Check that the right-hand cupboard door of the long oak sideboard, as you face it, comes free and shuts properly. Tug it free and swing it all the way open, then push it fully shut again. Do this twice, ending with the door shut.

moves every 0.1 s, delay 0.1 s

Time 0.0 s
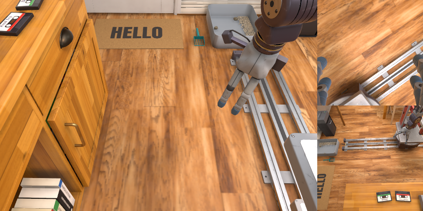C549 R552610361495597523555484582126t518426647i518574647m482574647r482426647e557455342

hold
B500498501
B500494503
B500488507
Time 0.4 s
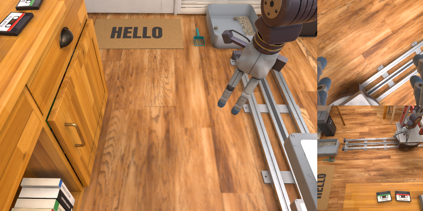C549 R552610361495597523555484582126t518426647i518574647m482574647r482426647e557455342

B500482511
B500475515
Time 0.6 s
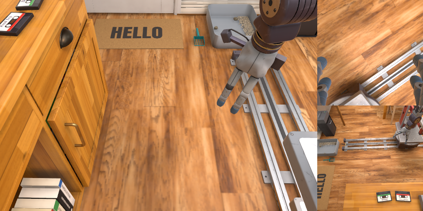C549 R552610363495597523554484583126t518426647i518574647m482574647r482426647e556455343

B500469518
B500463521
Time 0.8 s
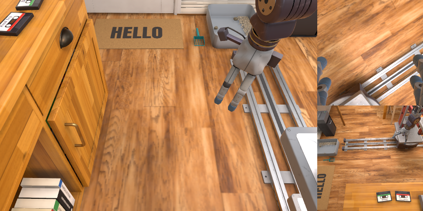C549 R550610365494597523552484584126t518426647i518574647m482574647r482426647e555455345

B499457525
B497452528
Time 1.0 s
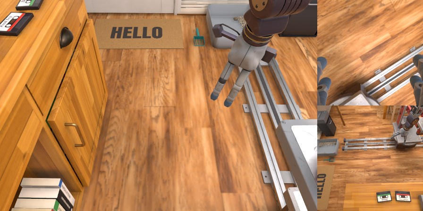C549 R547610369494597522550484585126t518426647i518574647m482574647r482426647e553455350

B496447531
B495442533
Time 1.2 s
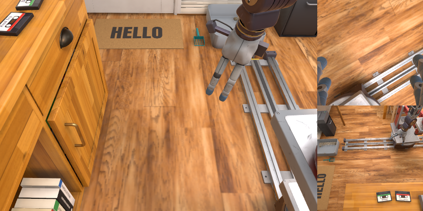C549 R545610374493597522547484587126t518426647i518574647m482574647r482426647e551455355

B494437536
B492434538
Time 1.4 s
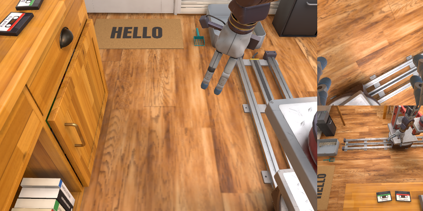C549 R541610381492597522543484589126t518426647i518574647m482574647r482426647e548455362

B489431540
B486428541
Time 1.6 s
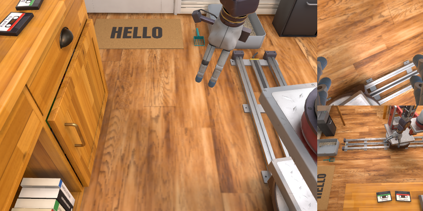C549 R537610388491597521538484591126t518426647i518574647m482574647r482426647e546455369

B484426542
B482425543
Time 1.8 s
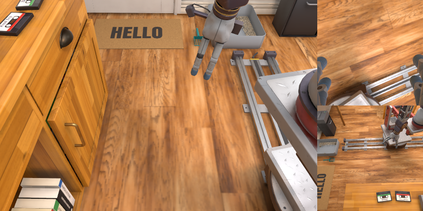C549 R534610396489597521533484593126t518426647i518574647m482574647r482426647e543455377

B479424544
B476424544
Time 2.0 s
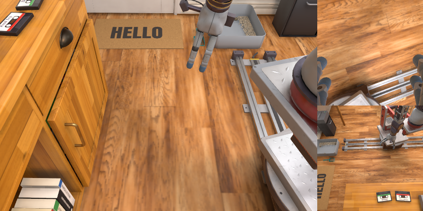C549 R531610404488597520527484595126t518426647i518574647m482574647r482426647e541455386

B474425544
B472427543
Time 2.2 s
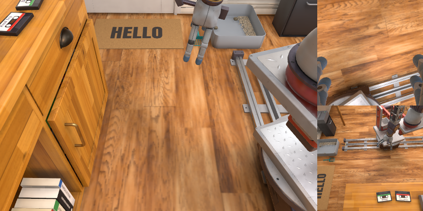C549 R528610412487597519521484596126t518426647i518574647m482574647r482426647e539455395

B471429543
B469432542
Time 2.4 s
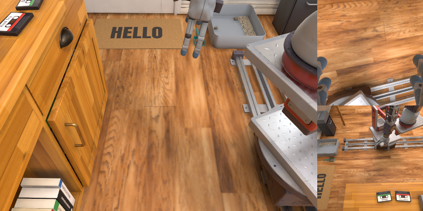C549 R526610420486597518515484598126t518426647i518574647m482574647r482426647e538455404

B468435541
B468439539
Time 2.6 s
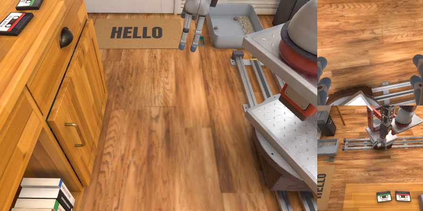C549 R524610427485597518509484598126t518426647i518574647m482574647r482426647e537455412

B468443537
B469448534
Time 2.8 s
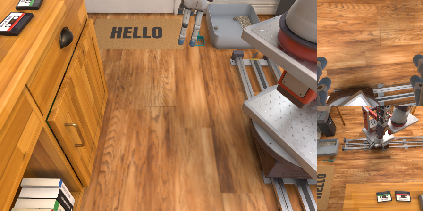C549 R523610434484597517504484599126t518426647i518574647m482574647r482426647e537455419

B470453532
B472458529
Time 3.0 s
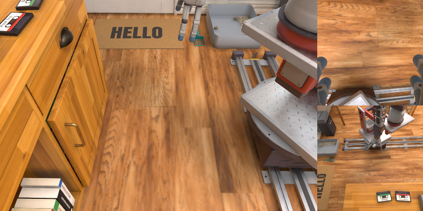C549 R522610439483597516499484599126t518426647i518574647m482574647r482426647e537455426

B474463527
B476467523
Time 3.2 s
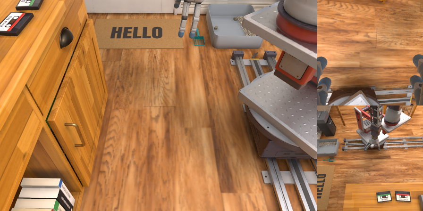C549 R522610444482597515495484599126t518426647i518574647m482574647r482426647e537455431

B479473520
B482478517
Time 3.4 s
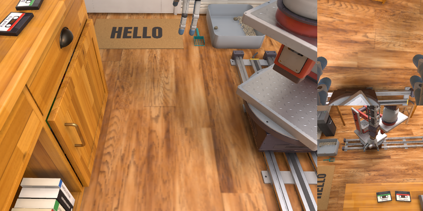C549 R521610448482597514491484598126t518426647i518574647m482574647r482426647e537455435

B486483513
B490487509
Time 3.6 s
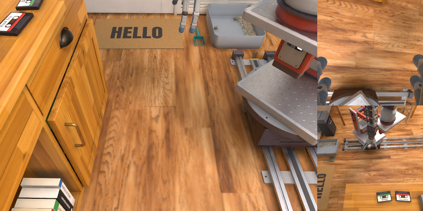C549 R522610450481597514489484598126t518426647i518574647m482574647r482426647e538455438

B494492505
hold
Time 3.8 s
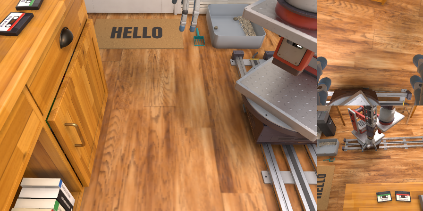C549 R521610452481597514487484598126t518426647i518574647m482574647r482426647e538455440

hold
hold
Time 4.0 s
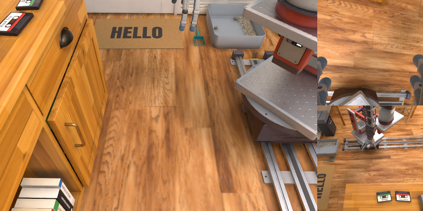C549 R522610453481597514487484598126t518426647i518574647m482574647r482426647e538455441

hold
R490503495500501502500t500501500
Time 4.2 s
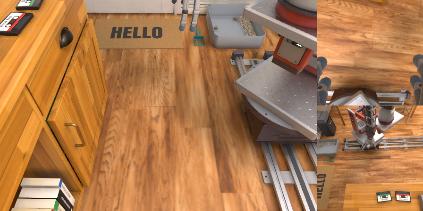C549 R522610453481597514487484598126t518426647i518574647m482574647r482426647e538455441

R480506489501501503500t500504500i500496500m500496500r500504500
R470509483501501505500t500507500i500493500m500493500r500507500
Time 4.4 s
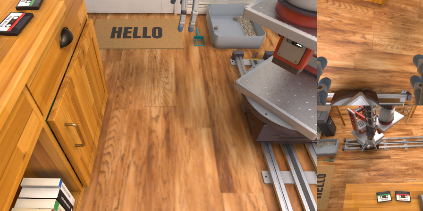C549 R519611451480597514488484598126t518427647i518574647m482574647r482426647e537455440

R464510478501502506500t500509500i500490500m500490500r500510500
R460512472500502508500t500510500i500490500m500490500r500510500
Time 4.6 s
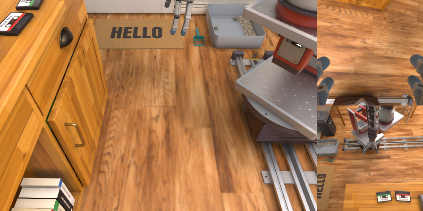C549 R513613448477596515489482598120t518432647i518568647m482568647r482432647e533457437

R457513467500502509500t500509500i500489500m500489500r500511500
R459513462499502509500t500507500i500489500m500489500r500511500
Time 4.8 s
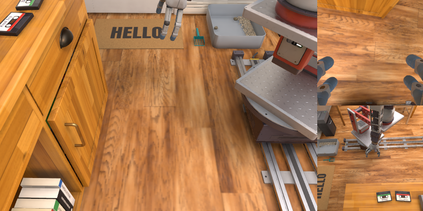C549 R504615442472595516492481598107t518438647i518561647m482561647r482439647e527460432

R460513459498502509500t500505500i500489500m500489500r500511500
R464513457498502509500t500505500i500489500m500489500r500511500
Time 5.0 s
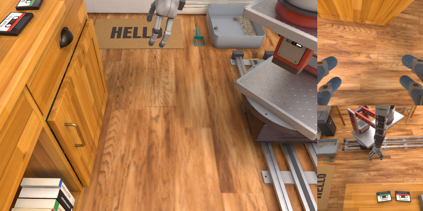C549 R495618434467593516495482598096t518443647i518555647m482555647r482445647e521464425

R466513455497502509500t500506500i500489500m500489500r500511500
R470513453497501509500t500507500i500489500m500489500r500511500
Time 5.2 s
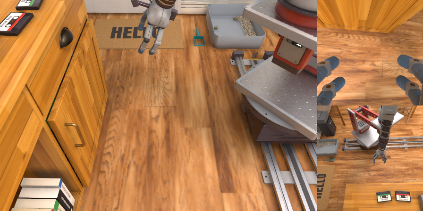C549 R488620426461591515497483598086t518446647i518548647m482548647r482452647e516468418

R473513451496501509500t500508500i500489500m500489500r500511500
R476513449496501509500t500509500i500489500m500489500r500511500
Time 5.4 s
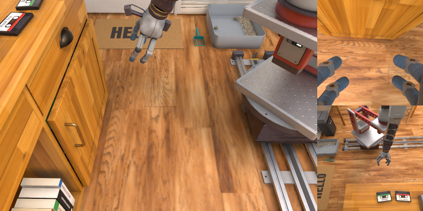C549 R482623416456589513499485599075t518451647i518542647m482542647r482458647e512472409

R479512448495501509500t500509500i500495500m500495500r500505500
R482512447495501509500t500509500i500495500m500495500r500505500
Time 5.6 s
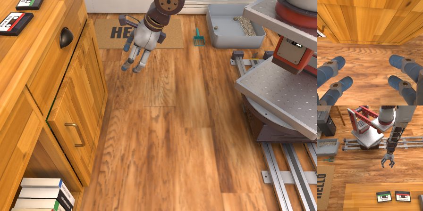C549 R476625405451586511501488599063t518456647i518535647m482535647r482465647e509476400

R485512446494500508500t500509500i500496500m500496500r500504500
R489511449494500508500t500505500
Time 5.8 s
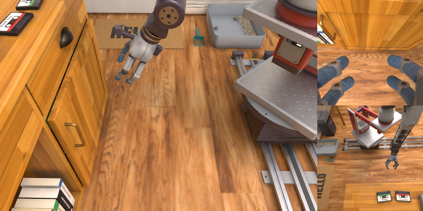C549 R473628395445583509502491600056t518462647i518534647m482534647r482466647e507480391

R493509454495500507500t500505500
R496508461495500505500t500503499i500495499m500495499r500505499
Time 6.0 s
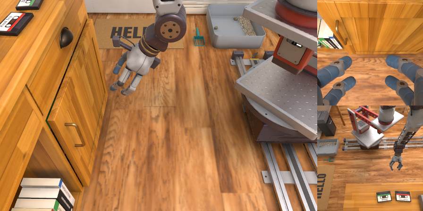C549 R470630384441581505503495600050t518465647i518532647m482532647r482468647e506484382

R497506469496500504500t500509498i500487497m500487497r500513497
R499504482t500501500i500499500m500499500r500501500
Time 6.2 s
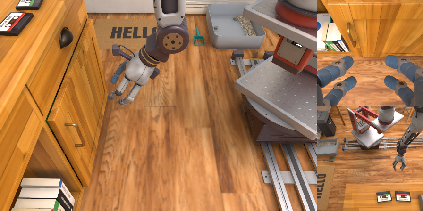C549 R469631377439579503503499600045t518468647i518529647m482529647r482471647e506487375

Rt500500501i500504500m500504500r500496500
R500500500t500498501i500507501m500507501r500493501
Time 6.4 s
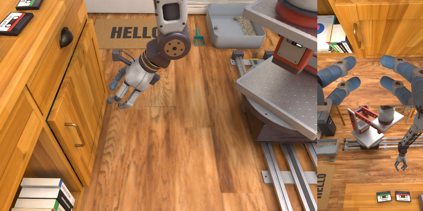C549 R469632373437578502503500600039t518471646i518525646m482525646r482475646e507488371

hold
hold
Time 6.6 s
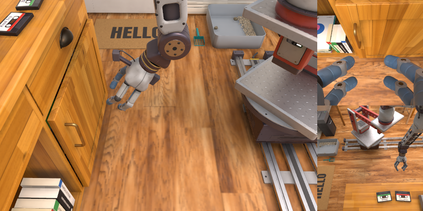C549 R469632374437578502503500600044t518469647i518530646m482530646r482470646e506489371

R492508499500496500500
R483517496500492500500
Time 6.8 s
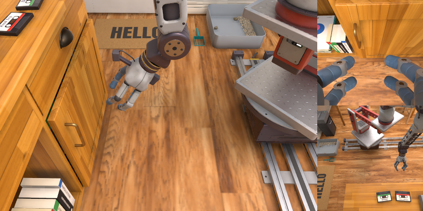C549 R469632374437578502503500600045t518469647i518530646m482530646r482470646e506489371

R475526494500488500500
R472530493499487500500
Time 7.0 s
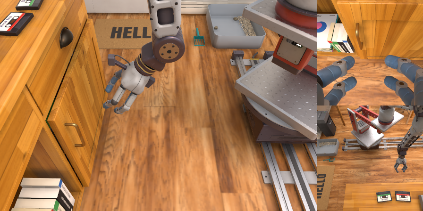C549 R465636373438578498496499600045t518469647i518530646m482530646r482470646e504492373

R469534493499487500500
R469536491500487500500
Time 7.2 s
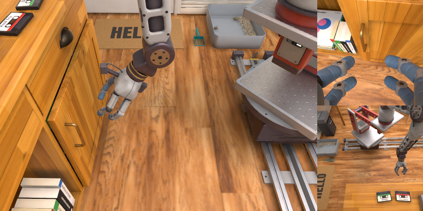C549 R459643371438578492487500599045t518469647i518530646m482530646r482470646e501498376

R468537490500488500500
R469537491500490500500
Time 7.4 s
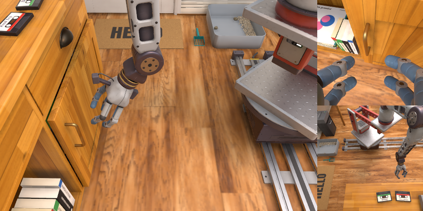C549 R452650369439578487478499598045t518469647i518530646m482530646r482470646e498505378

R471535492499493500500
R475533491499495500500
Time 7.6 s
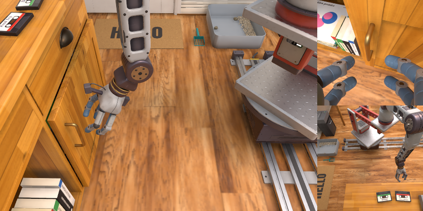C549 R446658367440578483472499596045t518469647i518530646m482530646r482470646e496513380

R478528492500497501500
R482523494500498501500
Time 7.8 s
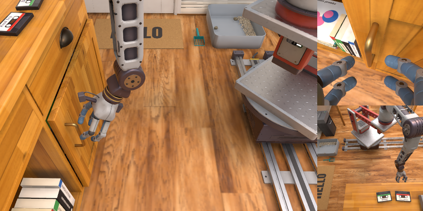C549 R441664365441578480469500595045t518469647i518530646m482530646r482470646e494520380

R487517496
R491512497
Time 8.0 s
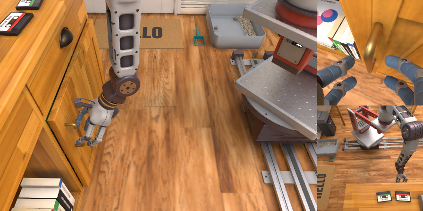C549 R438669364440578480468500595045t518469647i518530646m482530646r482470646e494526380

hold
R499502500
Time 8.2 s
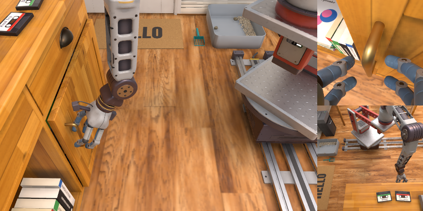C549 R436671364440578480468500595045t518469647i518530646m482530646r482470646e494529380

R500500500
hold
hold
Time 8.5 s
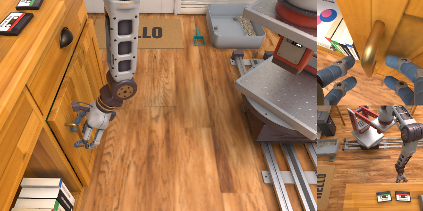C549 R436671364440578480468500595045t518469647i518530646m482530646r482470646e494530380

Rt500520500i500490501m500490501r500510501
Rt500521500i500488501m500488501r500512501
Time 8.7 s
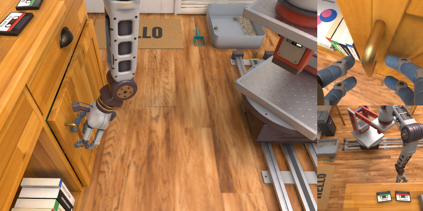C549 R436671364440578480468500595044t518470647i518530646m482530646r482470646e494530380

Rt500522498i500488500m500488500r500512500
Ri500486498m500486498r500514498
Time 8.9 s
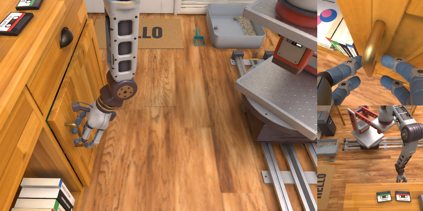C549 R436671364440578480468500595019t518487647i518522647m482522647r482478647e494530380

Rt500506498i500486497m500486497r500514497
Ri500487497m500487497r500513497
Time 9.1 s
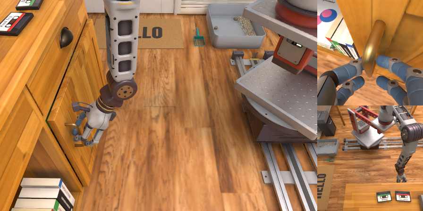C549 R436671364440578480468500595004t518495646i518515646m482515646r482485646e494530380

hold
hold
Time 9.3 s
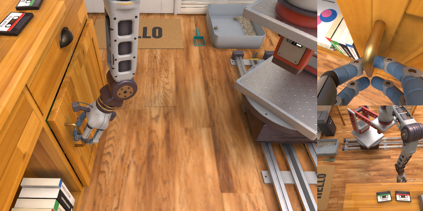C549 R436671364440578480468500595000t518495645i518508645m482507645r482493645e494530380

hold
R506500501500498500500
R514500502500495499500
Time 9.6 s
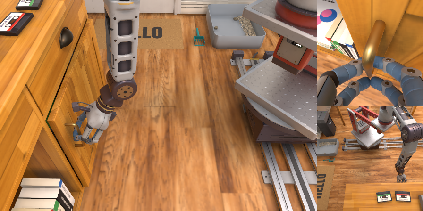C549 R436671364440578480468500595000t518494645i518508645m482507645r482493645e494530380

R525500504500491499500
R535500506500488499500t500503498i500497499
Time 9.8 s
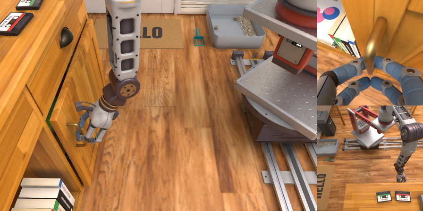C549 R439671364442578477464500593000t519494645i518507645m482507645r482493645e494529381

R546500509501485499500t500504498
R553500511501483499500t500506497
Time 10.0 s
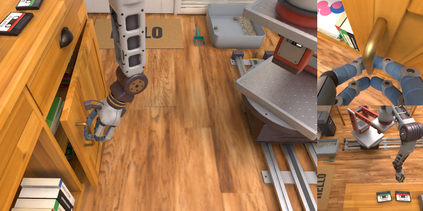C549 R447671365444578472455500590000t519494645i518507645m482507645r482493645e493528383

R557500515500483498500t500507497
R557499518500483498500
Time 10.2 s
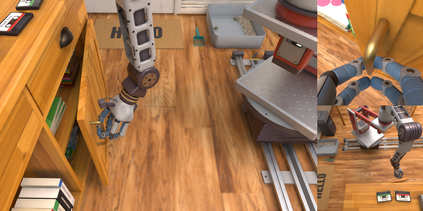C549 R458671367448579467445499584000t519495645i518507645m482507645r482493645e493527386

R556499521500483499500t499505498
R555499523501484499500
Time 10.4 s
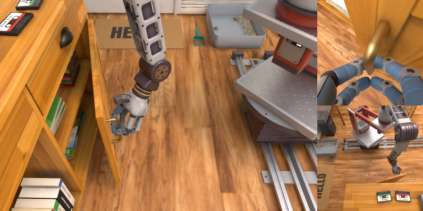C549 R470671370454580461436500577000t519495645i518507645m482507645r482493645e492526392

R554500526501485499500t500502500
R552500528501485499500t500501500
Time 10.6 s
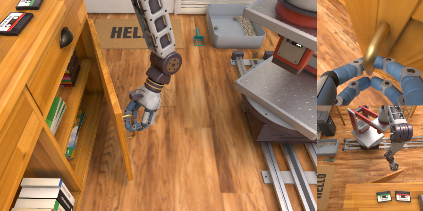C549 R481670375458580458428499569000t518495645i518508645m482507645r482493645e492527399

R551500531500486498500
R550500532500487498500t500501499
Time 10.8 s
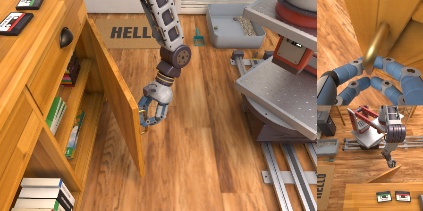C549 R492671380463581454421499562000t518495646i518508645m482507645r482493645e492528408

R548500535501488499500
R547500537501489499500
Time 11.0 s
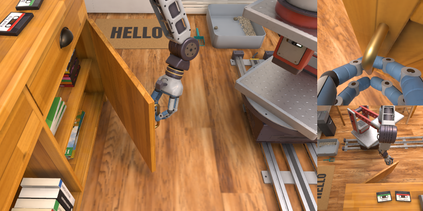C549 R502670387468581451416500555000t518494646i518507645m482507645r482493645e493529419

R544499539501490499500
R543500541501490499500
